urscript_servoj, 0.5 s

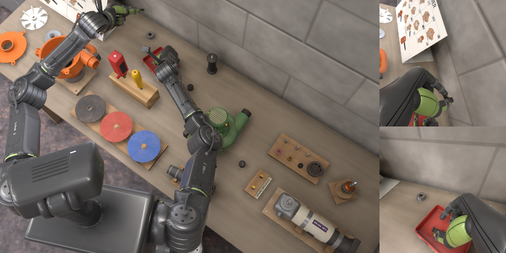R joints 59 3 -61 52 27 -46 85, 689 46 61, 17 57 -80, 93 -37 -6, 12, tips 15 28 124, 15 66 126, 6 43 71, -10 40 62, -21 39 57. L joints 79 24 -61 72 47 -68 130, 724 104 299, 54 -70 -48, -51 -72 48, 0, tips 17 -36 124, 17 -56 126, 6 -45 63, -10 -43 56, -22 -42 51. Torso joints 449. Base. Camera -42 -301 1363, 34 12 -93, 20 -98 -5
servoj([1.0335, 0.0521, -1.0668, 0.8989, 0.4772, -0.8076, 1.4893]) # right
rq_move(224) # right
set_thumb([0.015, 0.028, 0.124]) # right
set_index([0.015, 0.066, 0.126]) # right
set_middle([0.006, 0.043, 0.071]) # right
set_ring([-0.010, 0.040, 0.062]) # right
set_little([-0.021, 0.039, 0.057]) # right
servoj([1.3801, 0.4256, -1.0597, 1.2553, 0.8161, -1.1939, 2.2685]) # left
rq_move(255) # left
set_thumb([0.017, -0.036, 0.124]) # left
set_index([0.017, -0.056, 0.126]) # left
set_middle([0.006, -0.045, 0.063]) # left
set_ring([-0.010, -0.043, 0.056]) # left
set_little([-0.022, -0.042, 0.051]) # left
set_torso([0.449])
set_base([0.000, 0.000, 0.0000])

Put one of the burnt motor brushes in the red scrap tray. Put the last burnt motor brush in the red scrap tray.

servoj([1.1177, 0.2982, -0.9438, 1.0682, 1.1691, -1.0310, 0.6824]) # right
set_thumb([0.016, 0.027, 0.124]) # right
set_middle([0.007, 0.043, 0.074]) # right
set_ring([-0.010, 0.040, 0.066]) # right
set_little([-0.021, 0.039, 0.059]) # right
servoj([1.4014, 0.1932, -1.2234, 1.0436, 0.7109, -1.3847, 2.2207]) # left
set_thumb([0.019, -0.051, 0.119]) # left
set_index([0.019, -0.041, 0.120]) # left
set_middle([0.006, -0.045, 0.064]) # left
set_base([0.000, 0.000, -0.0004])
